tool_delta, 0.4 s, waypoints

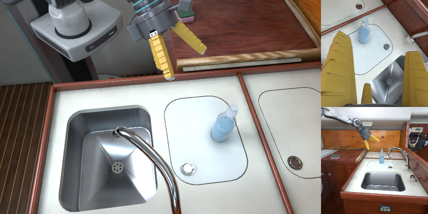R 49 403 363, 47 75 -47, -30 -37 -88, 101. Camera 1526, 1 85 53, 100 -1 0

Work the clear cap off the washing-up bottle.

R558473583509496500500
